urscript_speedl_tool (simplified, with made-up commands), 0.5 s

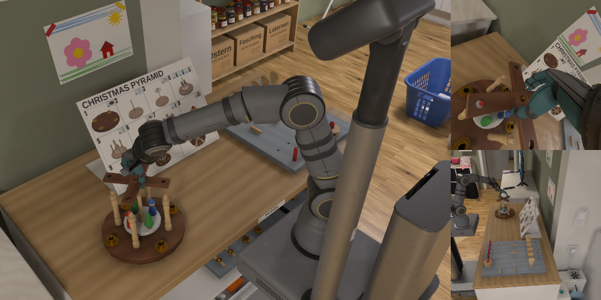R -216 772 835, 0 100 0, -62 0 79, 44, tips 13 11 104, 20 68 105, 5 67 105. Base. Camera 971, 1 63 78, 100 -1 0

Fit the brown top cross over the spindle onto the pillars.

speedl(in_tool([0.000, 0.001, 0.024, 0.00, 0.00, 0.00]), a=5)
rq_move(163)
set_thumb([0.000, 0.000, 0.000])
set_index([0.000, 0.000, 0.000])
set_middle([0.000, 0.000, 0.000])
set_base([0.000, 0.000, 0.000])
